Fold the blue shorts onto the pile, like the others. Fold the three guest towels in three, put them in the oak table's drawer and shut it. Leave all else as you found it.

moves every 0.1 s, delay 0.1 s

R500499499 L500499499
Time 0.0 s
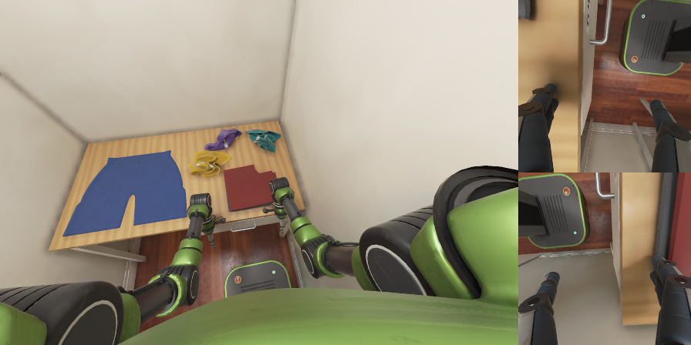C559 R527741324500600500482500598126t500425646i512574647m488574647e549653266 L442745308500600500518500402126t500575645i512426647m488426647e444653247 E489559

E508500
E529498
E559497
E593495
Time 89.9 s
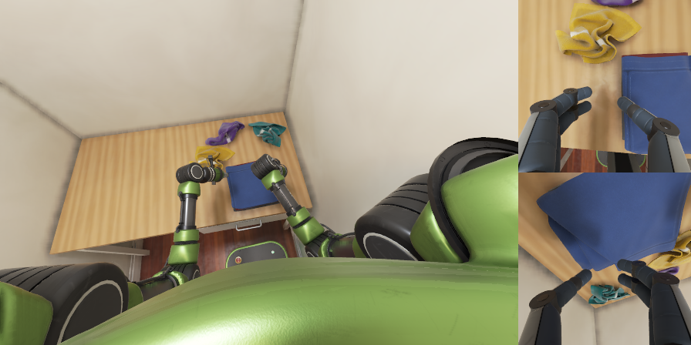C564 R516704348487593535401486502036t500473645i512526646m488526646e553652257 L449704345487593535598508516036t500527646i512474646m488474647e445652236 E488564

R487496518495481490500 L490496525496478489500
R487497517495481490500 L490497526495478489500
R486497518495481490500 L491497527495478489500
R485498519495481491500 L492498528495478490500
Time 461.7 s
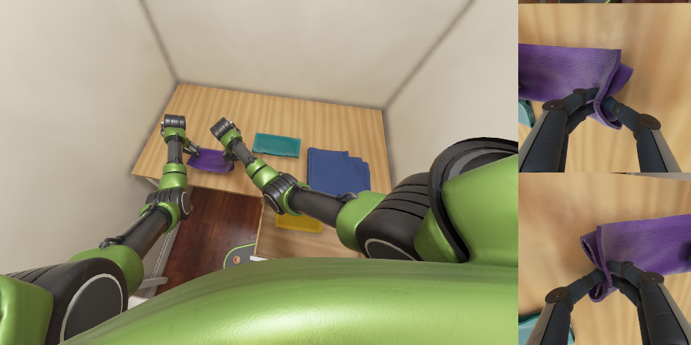C564 R468702367472596508405471514002t500491645i512511646m488509647e521636297 L419701374530596499406529516003t500505644i512485647m488485647e435634287 E488564

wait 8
B497499497
B489495488
B476490473
B462484459
B451480448
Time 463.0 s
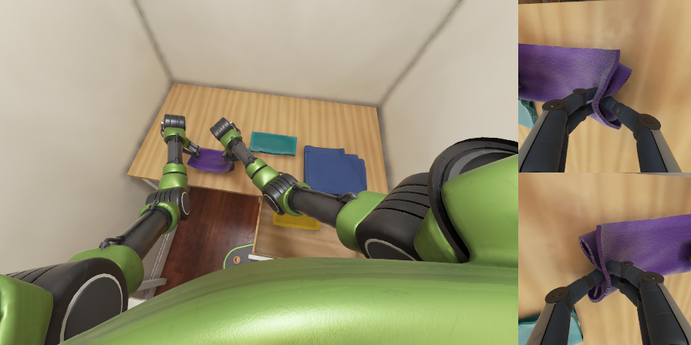C564 R469702365472596507405471514002t500491645i512511646m488509647e523636294 L421702373530595498406530515003t500505644i512485647m488485647e438634284 E488564

B445478441
B443478438
B445479440
B450481446
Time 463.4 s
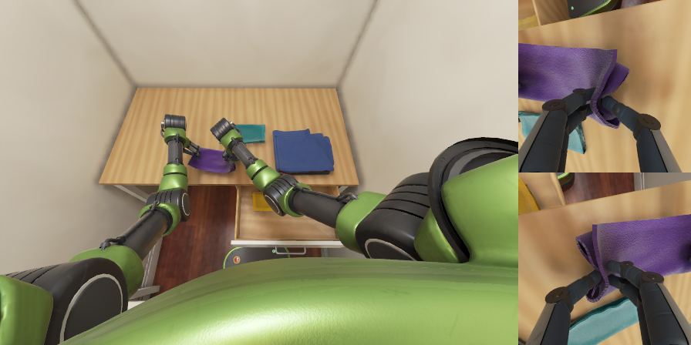C564 R467701366471595508405470514002t500491645i512511646m488509647e520637296 L419701374529596499406529516002t500505644i512485647m488486647e434635286 E488564

B459484455
R497500501 B471488468
B486494483
hold
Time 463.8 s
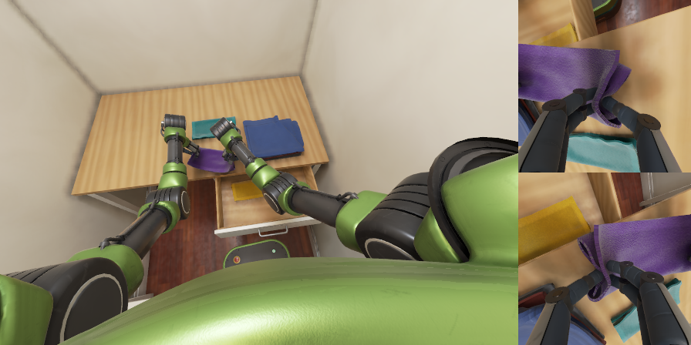C564 R467701368471595508405470514002t500491645i512511646m488509647e519636299 L419701375529596499406529516002t500505644i512485647m488486647e434634289 E488564

hold
hold
hold
hold
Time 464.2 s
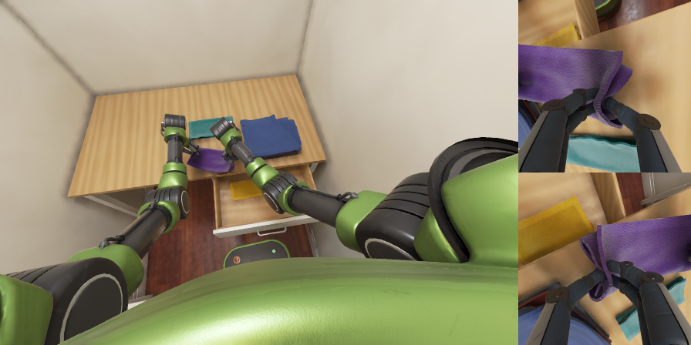C564 R468702366472596507405471514002t500491645i512511646m488509647e522636296 L420702374530595498406530515002t500505644i512485647m488486647e436634286 E488564

hold
hold
hold
hold
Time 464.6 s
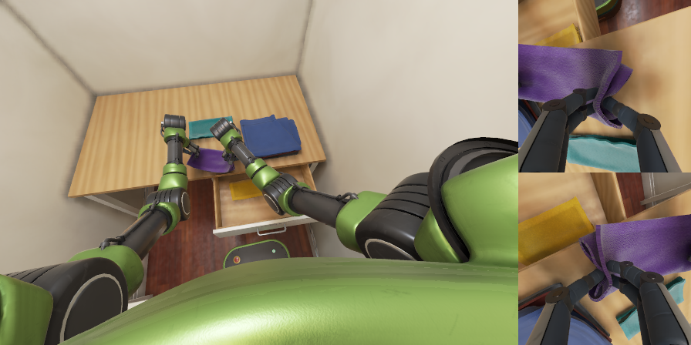C564 R467701367471596508405471514002t500491645i512511646m488509647e520636297 L419701374529596499406529516002t500505644i512485647m488486647e435635287 E488564

hold
hold
hold
hold
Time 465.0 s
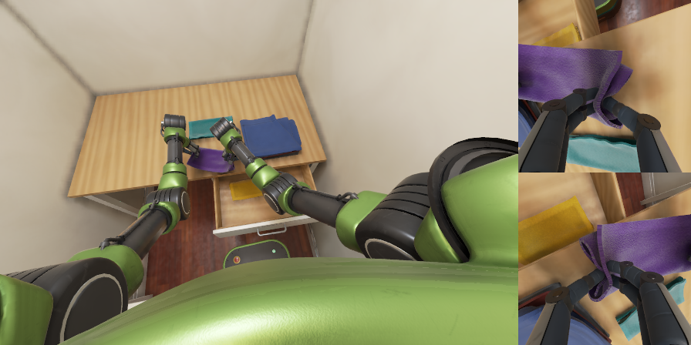C564 R468701367472596508405471514002t500491645i512511646m488509647e521636296 L420702374530596499406529515002t500505644i512485647m488486647e436634287 E488564

hold
hold
hold
hold
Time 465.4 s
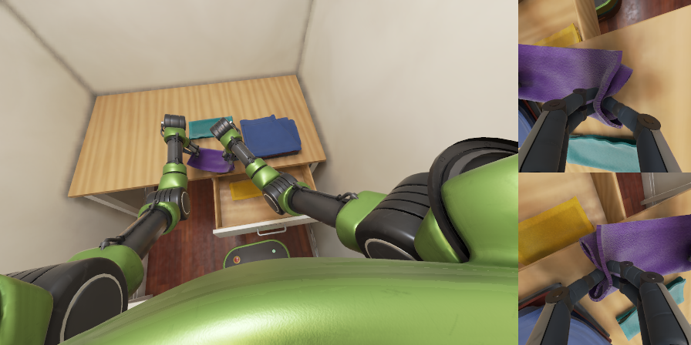C564 R468701367472596508405471514002t500491645i512511646m488509647e521636297 L419701374530596499406529515002t500505644i512485647m488486647e435634287 E488564

hold
hold
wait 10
R503499498 L502499497
R505499496500499500500 L505499494500499500500
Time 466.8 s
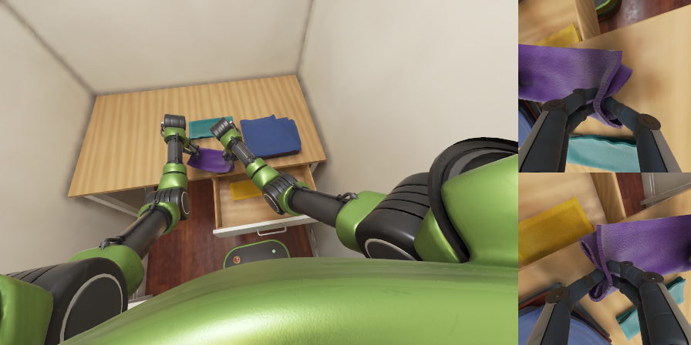C564 R468701367472596508405471514002t500491645i512511646m488509647e521636297 L419701374530596499406529515002t500505644i512485647m488486647e435634287 E488564

R510499492 L509499488
R515499487501497501500 L514499483501498499500
R521499482501496501500 L520499475501496499500
R527500478501495502500 L525499470501495499500
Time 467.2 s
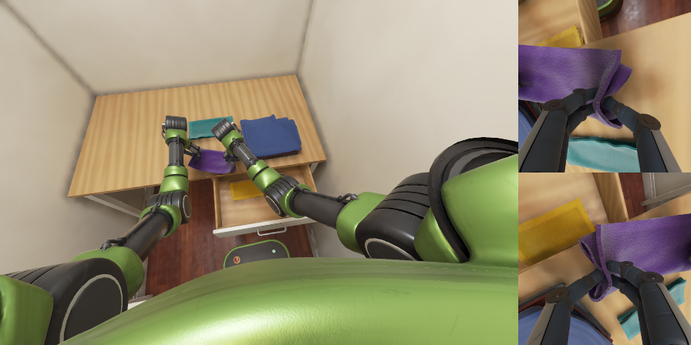C564 R471701364471595508405470512002t500491645i512511646m488509647e524640292 L422701371530595500406530514002t500505644i512485647m488486647e437638281 E488564

R530500476501495502500 L529500466500495499500
R532501475501495501500 L530501465500495498500
R532501475501494501500 L530501465500495498500
R531502475500494501500 L530501466500495498500
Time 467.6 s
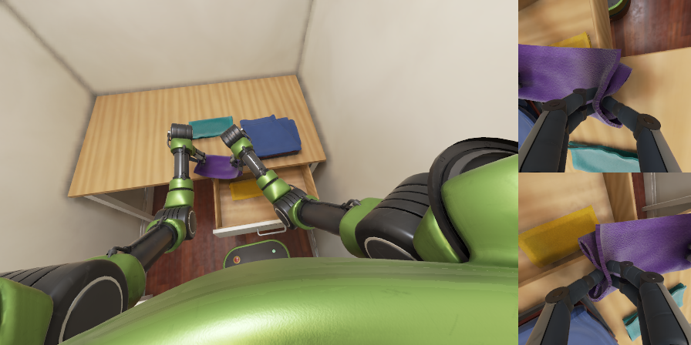C564 R479702357469595507405469506002t500491645i512511646m488509647e532646284 L431702361531595502405531509002t500505644i512485647m488486647e441644271 E488564

R531502475500494501500 L531502466500495499500
R532503475500495501500 L531502467500495499500
R533503476499495500500 L532503467499495499500
R533504476498495500500 L533503467498495500500
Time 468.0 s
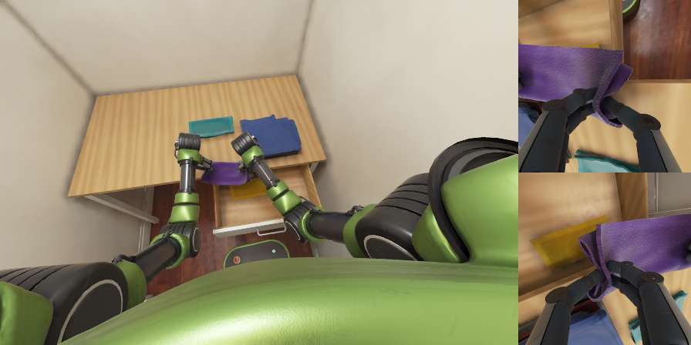C564 R488702351468594505405468501002t500491645i512511646m488509647e539649277 L439702352532595504405532504002t500505644i512485647m488486647e443647262 E488564

R533505476497495499500 L533505467497495500500
R533506476497495499500 L534506468497495500500
R533507476497496499500 L533507468497495500500
R533508477498496499500 L533508469497495500500
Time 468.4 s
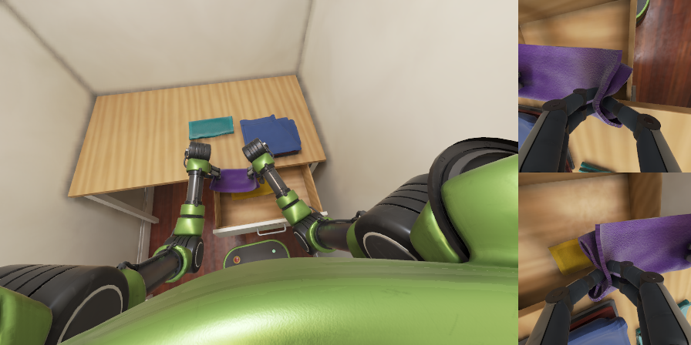C564 R499704342468595501405468496002t500491645i512511646m488509647e546651267 L450704341532595503405532497002t500505644i512486647m488486647e446650252 E488564

R532509477498496499500 L533509469497496500500
R532510478498495499500 L532510470497496500500
R531512478496495498500 L532512471496496500500
R531514479495495498500 L532514472495496500500
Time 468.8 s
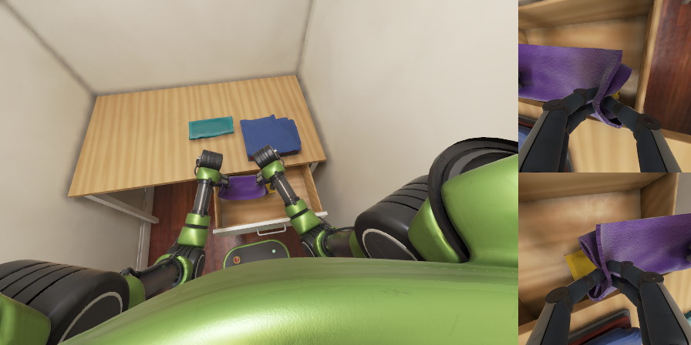C564 R509707335469595497405469492002t500491645i512511646m488509647e551652259 L461707331531595502405531492002t500505644i512486647m488486647e447651246 E488564

R531518479494496497500 L532518472494496501500
R531522480493496497500 L532522473493496501500
R529526481493497497500 L530526474492497501500
R526529483493497497500 L527529477491497500500
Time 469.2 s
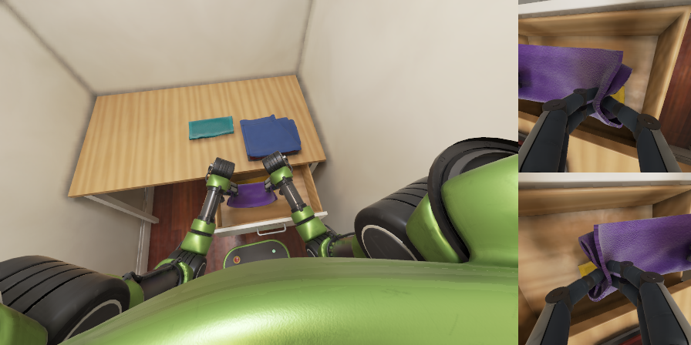C564 R519713329472595489405471490002t500491645i512511646m488509646e554652254 L471713323530595497405529486002t500505644i512486647m488486647e448652244 E488564

R521532486493497497500 L522531482492497500500
R516535489493497497500 L517533487492498500500
R511538493494498497500 L511537491493499501500
R508539495494499497500 L508540494494500500500
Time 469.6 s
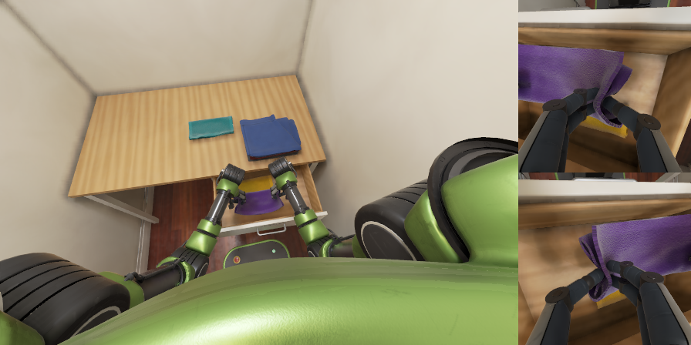C564 R526724325475595481404473489002t500491645i512511646m488509646e553652255 L478723317529595489406527481002t500505644i512486647m488486647e450651247 E488564

R505537496 L505538496495500500500
R503533497496500498500 L503533497496500500500
R502525498 L501525498
R501517499 L500517498498500500500
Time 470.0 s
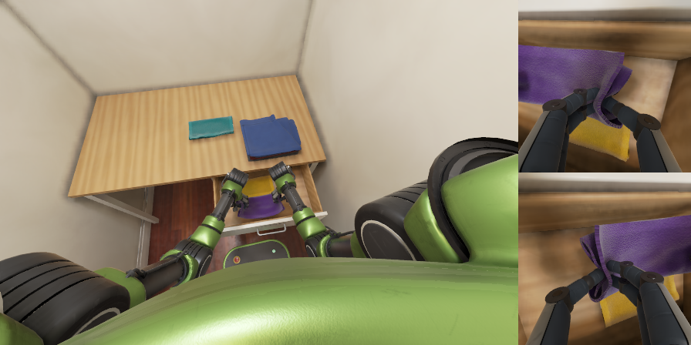C564 R528735323477594475404474490002t500491645i512511646m488509646e552652259 L479735316529594484406526479002t500505644i512486647m488486647e452650252 E488564

R500509499 L500509499
hold
hold
L500500499
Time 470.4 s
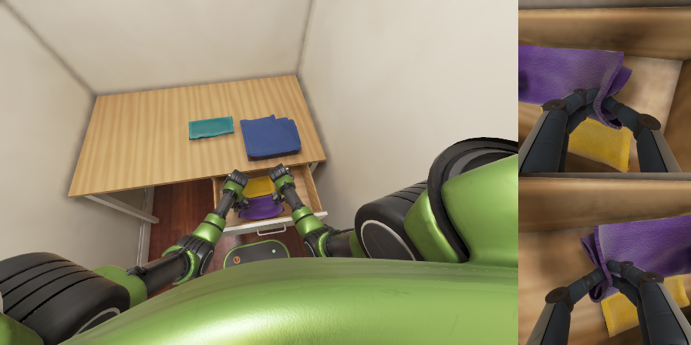C564 R528739323478594475404475490002t500491645i512511646m488509646e551652260 L480738316529594483406526479002t500505644i512486647m488486647e452650253 E488564

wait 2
L500499499500499500500
hold
R499499500
hold
